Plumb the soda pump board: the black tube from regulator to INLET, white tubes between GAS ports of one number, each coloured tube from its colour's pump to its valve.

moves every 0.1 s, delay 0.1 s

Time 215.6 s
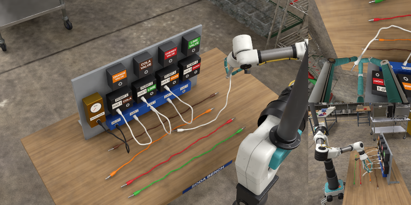C546 R588814594498592538400501493007t500486699i504507698m497506696e676729536

R439558488492468499500
R440560487493470498500e458547515
R441560487493471497500
R442559490495474497500
R444556494495478497500
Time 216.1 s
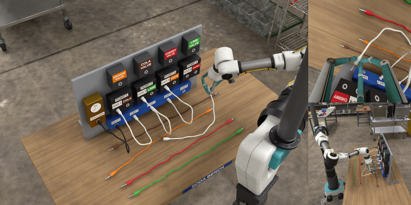C546 R563838590487596525411500453007t500486699i504506697m496506697e660749544

R450549501497483498500
R457540507498488499500
R467528512499492499500
R477518512
R486509509
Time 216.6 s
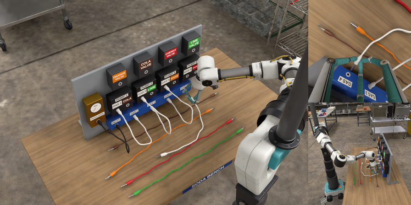C546 R546856592486597517423500437007t500486699i504506697m496506697e641764547

hold
hold
Rt501523492m518478486
Rt501523492
Rt501523492
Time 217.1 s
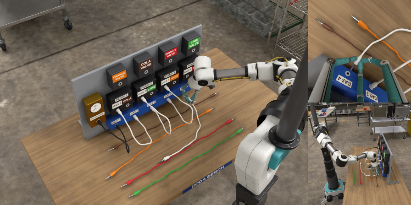C546 R543858594486597517423500436007t500485699i504506697m496506696e636766547

Rt501523492
Rt501523491i479483487
R501498499t501523491
Rt501523492i480483487
Rt501523492i479484487
Rt501523492i479483488
Rt501523492i480483488m519479487
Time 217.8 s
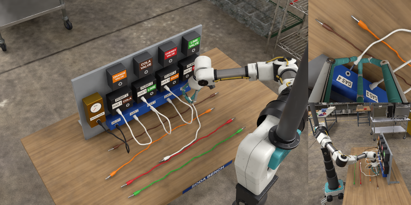C546 R543858594486597517423500436007t500485699i503506697m495505696e636766547

Rt501523492
Rt501523492i480482487m520480486
Rt501523492
R499496500500499500500t501523492
R498493502500498500500t501523492i480481487m519480487
R496491504499497500500t501523492m519481487
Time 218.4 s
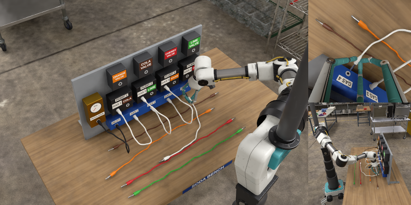C546 R543858594486597517424500435007t500485699i503506697m496505696e636766547

R495493505t501523492
R495495505t501523492
R495497506t501523492i480480487
R496498505t501523492
R496498504t501523492m519482487
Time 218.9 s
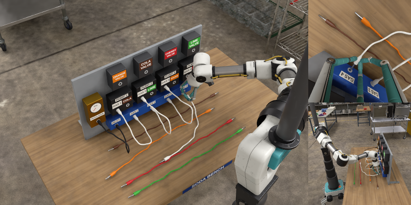C546 R541856597485598516425500434007t500485699i504506697m496505696e634765548

R497497502501500500500t501523492
R498494501502500501500t501523492m519482488
R498492501503500502500t501523492i480479486
R498490501504500503500t501523492m518483488
R499492500504500503500t501523492
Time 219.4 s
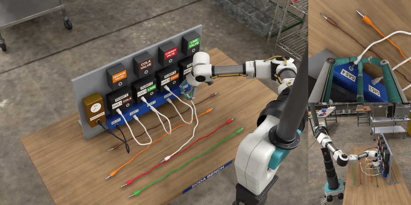C546 R541855598485597517425500434006t500485699i504506697m496505696e634765548

R499491500504500504500t501524492i478481486m519486490
R499493500503500503500t500522492i480487490m516493494
R499496499t500514495i488492495m510499498
Rt500495502i506501504m493508506
Ri502498503m496506506
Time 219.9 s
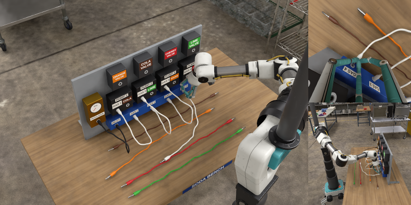C546 R540853598481596521425500434000t500492698i502505697m498498694e637764547

Rm497505505
Ri496497500m502499501
Rm505497500
Rt500508498i490494496m510495496
Rt500518493i479488489m521489489
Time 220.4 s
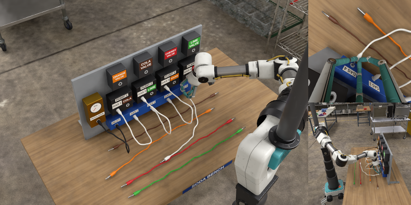C546 R540853598481596521425500434003t500487699i504502700m494502700e637764547

Rt500500501i498500499m503500499
Rt500501500i492497497m508497498
R500498499t500499500i495499498m505499498
R500496499t500495500i504504499m497504499
Rt500489501i512508500m489508500
Rt500489501i513509500m487509500
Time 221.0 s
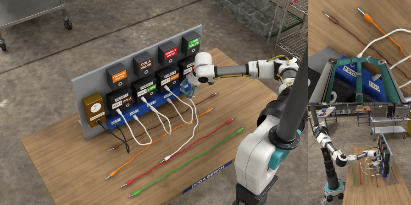C546 R540852598481596521425500434002t500489698i505502699m494502699e637764547

R500497498
Rt500498500
hold
hold
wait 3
R501502496501507500500
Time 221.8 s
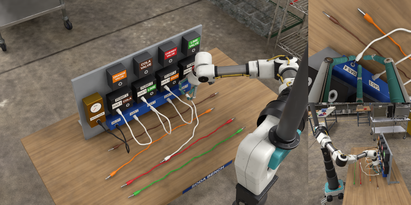C546 R540852598481596521425500434030t500479699i518511699m481511699e637764547

R502505494501514501500
R502508494501514501500
R501509497
R500508499
R499506500
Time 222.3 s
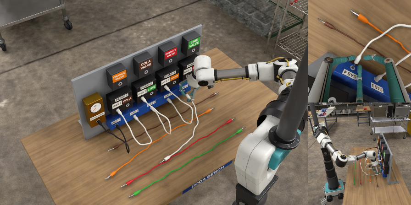C546 R541854598483596524417500444030t500479699i518511699m481511699e637766547

R499503500
hold
R500500499
hold
hold
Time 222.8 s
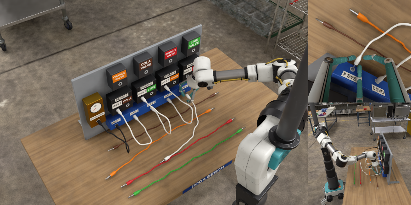C546 R541856598484596525417500445030t500479699i518511699m481511699e636767546

hold
Rt500503500i498499500m502499500
Rt500505500i496498500m503498500
Rt500505500m503498500
Rt500505500i497498500m503498500
Rt500505500i497498500m503498500
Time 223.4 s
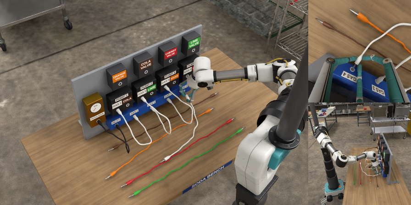C546 R541856598483596525417500445021t500484699i514509699m484509699e636767546

Rt500505500i497498500m504498500
Rt500499500i497498500m499500500
Rt500499500i496498500
Ri496498500
Ri496498500
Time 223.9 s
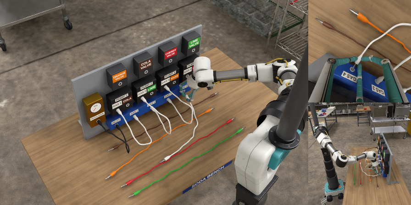C546 R541856598483596525417500445016t500486700i510506699m485509699e636767546

Rt500505498i496497498m506497498
Rt500508497i493495496m509495497
hold
Rt500504499m505497499
Ri498498500
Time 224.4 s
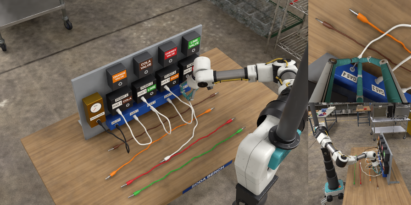C546 R541856598483596525417500445002t500492697i503502696m492506697e636767546

hold
hold
hold
Rt500501500i499499500m500499500
Rt500495501i505503501m496502501
Rt500489502i512507502m491505502
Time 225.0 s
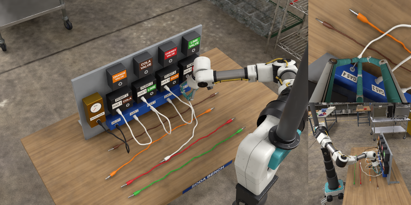C546 R541856598483596525417500445002t500492698i504502698m493505697e636767546

Rt500488502i514508502m490505502
Rt500492501m493503501
Rt500497500
hold
hold
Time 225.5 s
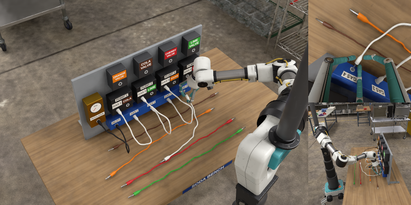C546 R541856598484596525417500445029t500479700i518510700m482510699e636767546

hold
hold
R499500497502504501500
R498502495504507503500
R498504495504507503500
R499504497503505502500
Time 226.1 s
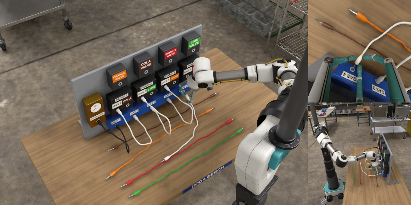C546 R540857598483595526415500447029t500479700i518511700m482510699e636768546

hold
hold
hold
hold
Rt500503500i497498500m502499500
Rt500505500i495497500m504498500
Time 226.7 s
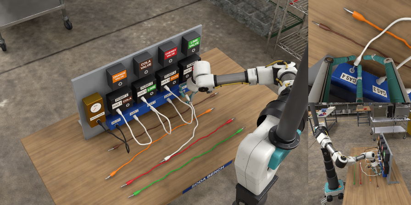C546 R540858598483594530413500451029t500479700i518511700m482510699e636769545

Rt500505500m504498500
Rt500505500i495497500m504498500
Rt500506500i495497500m504497500
Rt500500499i495497500m499500500
Rt500509496i489493495m510493495
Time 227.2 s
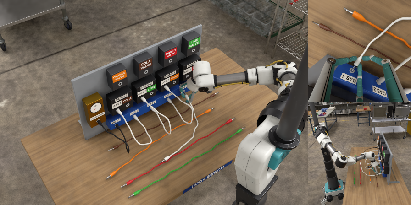C546 R540858598483594530413500451018t500485700i512507700m486509700e636769545

Rt500519493i479487490m522487490
R500499499t500527490i473483485m529482486
Rt500526489i478482487m519483490
Ri479481487m515482491
Rt500524490i480481488
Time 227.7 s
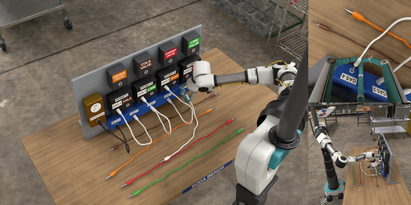C546 R540858598483594530413500451007t500487699i505506697m496507696e636769545

Ri480480488m514481491
hold
Ri481479488m513480492
hold
R500496499499499499500
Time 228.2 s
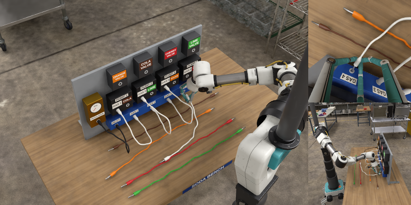C546 R540858598483594530413500451006t500486698i505505697m496506696e636769545

R501494500498497499500i482480488m511480491
R501491501497496498500
R501490502496496497500i483480489m511480492
R501489503496496497500
R500490503496496497500t500526490i484480490m509481493
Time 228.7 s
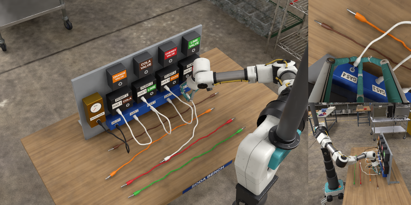C546 R540856598484595525415500447006t500485699i505504697m496505696e636768546

R500492502
Rt500525490i477490488m511479491
hold
hold
Rt501522491i478490489m511477491
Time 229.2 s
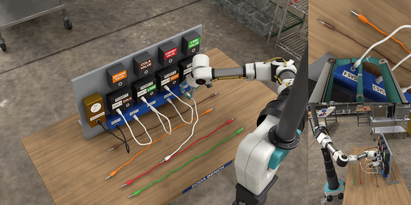C546 R541855598486597522417500445000t500491697i503499696m496504696e634767547

hold
Rt500517494i484492492m511488495
R500496499t500506498i494497497m503494498
R500498499t500499500i501500500m499500500
Ri501501500
Rt500499500i501501500m498500500
R501499497504500503500t500499499i501501499m497500499
R502500495509500506500t500494500i506504500m492502500
R505501493515500510500t500491501i511508502m489503502
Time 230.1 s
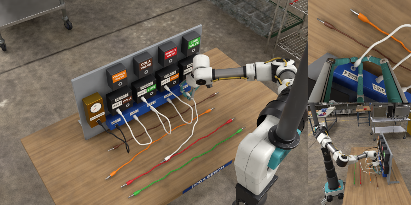C546 R540855599484596524417500445007t500487697i507501696m494507696e635767547

R506501492520500514500t500492502i510508503m487503503
R507502491524500517500i505505502m490503502
R507502490525499518500t500500501m493502502
R506502488526499519500t500502500
R506501488525499518500i501501500m502499500
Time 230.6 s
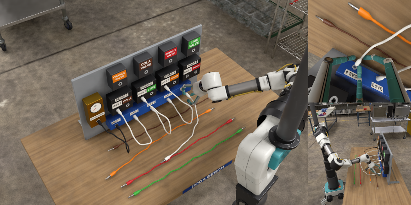C546 R542855598468581550416501445031t500479700i517509699m478512700e648770541

R506501488525499518500m504498499
R506502490524499517500m504498499
R506503491523499516500e516527472
R506503492521499515500e511525474
R505503492518499513500m501500500
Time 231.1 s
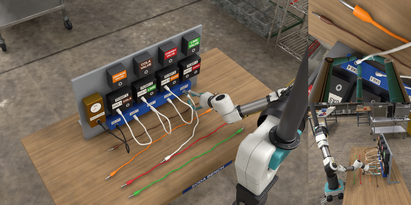C546 R543855597454552572416500445028t500480699i518510699m482510699e657779530

R504503493515499511500
R502501494510499507500
hold
hold
hold
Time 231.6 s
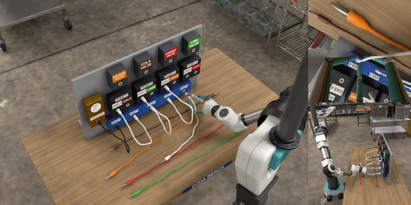C546 R544855595448535578417500445028t500480699i518510699m482510699e659786524

hold
Ri500500501
Rt500502500i498499500m502499500
R499499499t500504500i496498500m504498500
R498499498t500504500i495497500m504498500
Rt500504500i496497500m504498500
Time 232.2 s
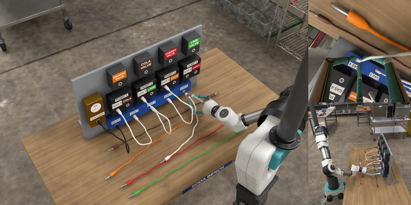C546 R544855595448534578417500445024t500482699i516510699m484509699e659786523

R498498498t500504500i496497500m504498500
Rt500504500i496497500m504498500
Rt500504500i496497500m504498500
Rt500504500i496498500m504498500
Rt500504500i495498500m504498500
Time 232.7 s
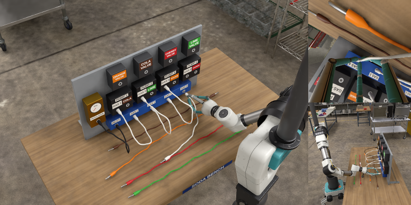C546 R544855595448534578417500445009t500489699i509505700m491506699e658786523

Rt500499500i499500500m504497500
Rt500506498i491495496m507495497
Rt500511496i486492494m512493494
Rt500509498i489494496m509495496
hold
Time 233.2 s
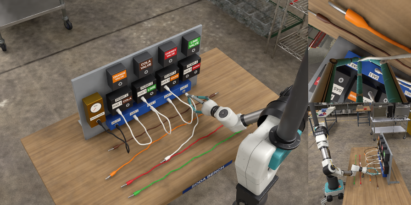C546 R544855595448534578417500445005t500491699i508505700m493504699e658786523

hold
R500497500t500507497
R501494501
R500494502
R499496504
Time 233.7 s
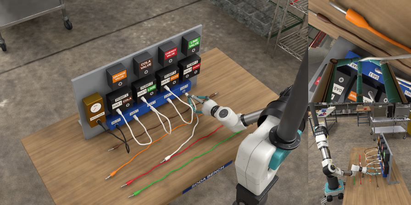C546 R544854595448534578417500445004t500491699i508505700m494504699e658786524

R495497507
R492498511
R489498514
R487498518
R487498518
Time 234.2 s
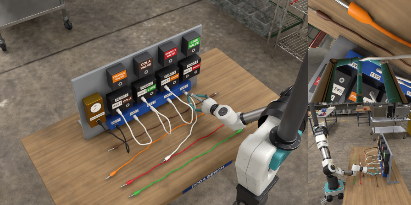C546 R542854597448534578417500444004t500491699i508505700m494504698e657786524

R486498521
R487499518t500509498i486491494m509494497
R490500515
R496502507t500512497i483487493m509493497
R503502497t500513495i485486493m510493496
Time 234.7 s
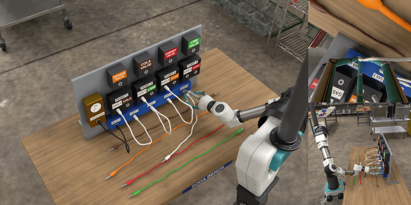C546 R539853602448534578417500445006t500489699i507510700m496503697e654787525

R505502494t500514495i485485493m512492495
R505502492t500515495i487484493m514492494
Rt500516494i492484494m517493493
Ri490485493m517494493
R502503494t500516494i489484493m518494493
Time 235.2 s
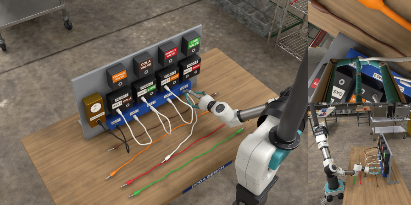C546 R540852601448534578417500445001t500492699i497507697m496499697e655787525

Rt500517494i488484492m519493492
Rt500500501i506494501m500504501
Rt500509496i495488496m511498496
R500498499500500500500t500499500i506494502m498506502
Rt500509497i497489498m508500498
